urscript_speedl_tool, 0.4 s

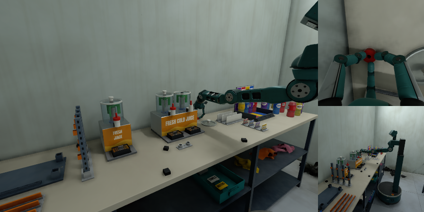R 331 430 1260, -6 99 14, 6 14 -99, 22, tips 0 -23 152, 16 9 150, -15 9 150. Base. Camera 452, -1 24 97, 100 4 0

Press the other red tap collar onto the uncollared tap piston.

speedl(in_tool([-0.002, -0.005, -0.026, 0.00, 0.00, 0.00]), a=5)
rq_move(243)
set_thumb([0.000, 0.000, -0.001])
set_index([0.002, -0.001, 0.001])
set_middle([-0.003, 0.002, 0.003])
set_base([0.000, 0.000, 0.000])
